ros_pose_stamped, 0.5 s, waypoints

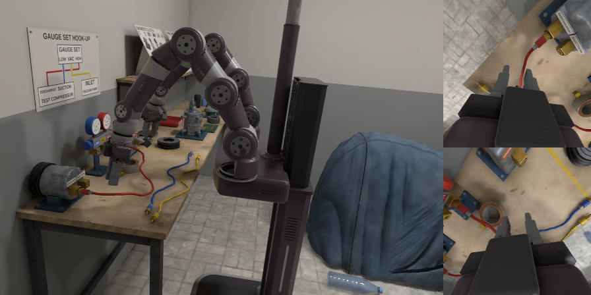R 479 -166 953, 25 -17 -95, -59 -81 -1, 34. L 452 247 916, 19 14 -97, 60 -80 0, 34. Base. Camera 27 1092 1347, 9 -94 -32, -99 -13 8
right_pose: {position: {x: 0.4788, y: -0.1661, z: 0.9532}, orientation: {x: 0.939, y: -0.308, z: 0.147, w: 0.044}}
right_gripper: {position: 0.0337}
left_pose: {position: {x: 0.4518, y: 0.2470, z: 0.9162}, orientation: {x: -0.943, y: -0.311, z: -0.114, w: 0.038}}
left_gripper: {position: 0.0337}
base: {forward: 0.0000, left: 0.0000, turn_left: 0.000}

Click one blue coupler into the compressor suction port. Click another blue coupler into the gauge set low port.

right_pose: {position: {x: 0.3892, y: -0.2765, z: 0.9296}, orientation: {x: 0.809, y: -0.567, z: 0.124, w: 0.091}}
left_pose: {position: {x: 0.4008, y: 0.2329, z: 0.9138}, orientation: {x: -0.812, y: -0.572, z: -0.093, w: 0.064}}
base: {forward: 0.0001, left: 0.0000, turn_left: 0.000}
